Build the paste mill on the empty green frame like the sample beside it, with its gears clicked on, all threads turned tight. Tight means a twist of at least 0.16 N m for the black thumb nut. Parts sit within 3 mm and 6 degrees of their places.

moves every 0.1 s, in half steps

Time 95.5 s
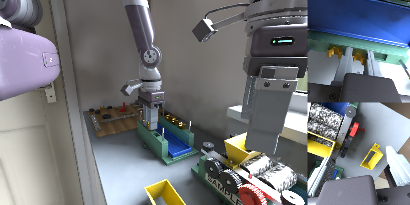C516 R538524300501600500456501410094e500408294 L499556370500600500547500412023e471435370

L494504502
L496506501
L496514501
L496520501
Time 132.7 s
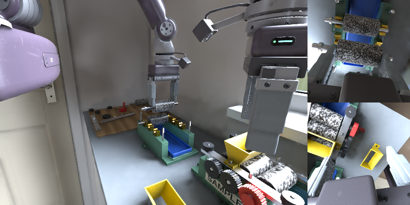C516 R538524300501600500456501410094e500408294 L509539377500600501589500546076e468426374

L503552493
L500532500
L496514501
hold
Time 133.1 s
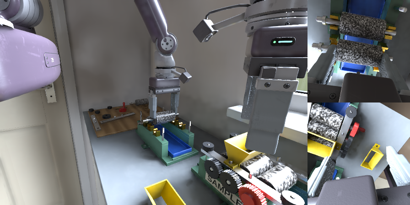C516 R538524300501600500456501410094e500408294 L510547376500600500589500546076e471432373

hold
hold
hold
hold
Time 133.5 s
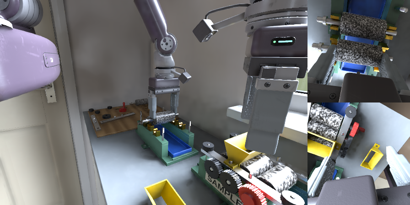C516 R538524300501600500456501410094e500408294 L510547376500600500589500546076e471432373

hold
L498498504
hold
hold
hold
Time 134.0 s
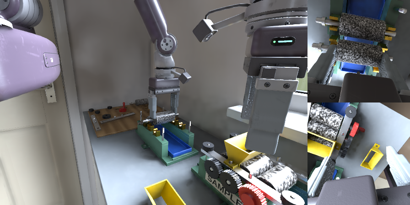C516 R538524300501600500456501410094e500408294 L510547376500600500589500546076e471432374

L496504498500498500500
L496512498
L497516499
L497514499
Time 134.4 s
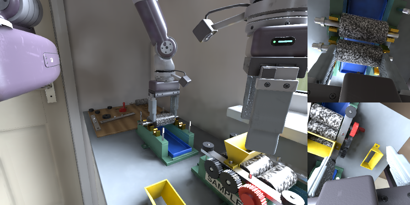C516 R538524300501600500456501410094e500408294 L510550376500600500588500547076e472434374

L497514499
L496514501
L497508502
hold
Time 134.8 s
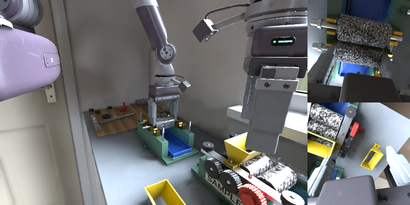C516 R538524300501600500456501410094e500408294 L510553376500600500588500547076e473437374

hold
hold
L498496501
hold
hold
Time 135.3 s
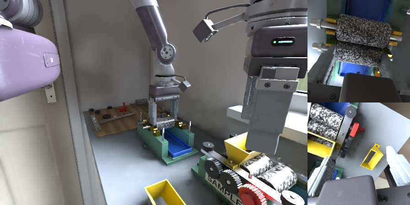C516 R538524300501600500456501410094e500408294 L510553376500600500588500547076e473437374

hold
L496498501500500500510
L496498501500500500509
hold
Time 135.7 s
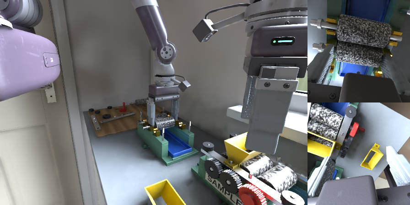C516 R538524300501600500456501410094e500408294 L510553376500600500589500547085e473437374

L498500501
L498498501
L497490499
L496478501
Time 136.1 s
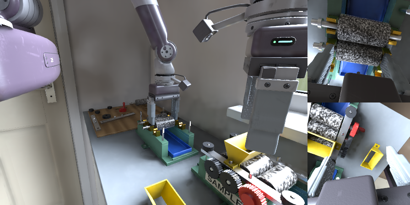C516 R538524300501600500456501410094e500408294 L510552376500600500588500547085e473436374

L493464512
L491456527
L485470553
L479490578
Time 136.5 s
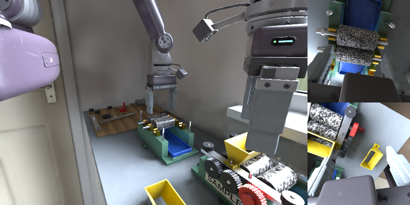C516 R537524300501600500456501410094e500408294 L508545384500600500589500547085e470430378

L475502593
L474506599500500500505
L473508601
L473506601
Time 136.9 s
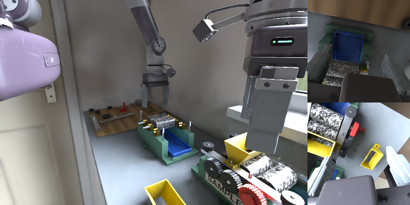C516 R538524300501600500456501410094e500408294 L502547406500600499589500547090e467431391

L472506600
L472506600
L474508599
L475508600
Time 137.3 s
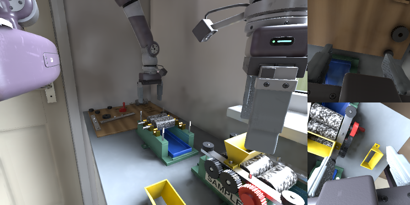C516 R537524300501600500456501410094e500408294 L497549428500600499589500547090e463434405

L473508601
L473506601
L473506601
L475506597
